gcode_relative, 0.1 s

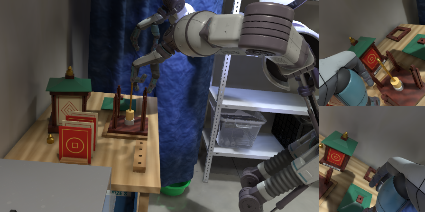R 730 44 1131, 0 0 -100, 95 32 0, 55, tips 21 20 153, 30 96 155, 6 96 155. L 627 326 1022, 1 1 -100, -100 -7 -1, 16, tips 22 -33 153, 23 -84 155, 9 -55 92. Base. Camera 232 1475 1410, 25 -90 -35, -95 -30 10

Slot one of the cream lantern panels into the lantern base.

T1 G91 G1 X0.0 Y0.0 Z0.0 A0.0 B0.0 C0.0 S55.2
T2 G91 G1 X0.0 Y0.0 Z0.0 A0.0 B0.0 C0.0 S17.0
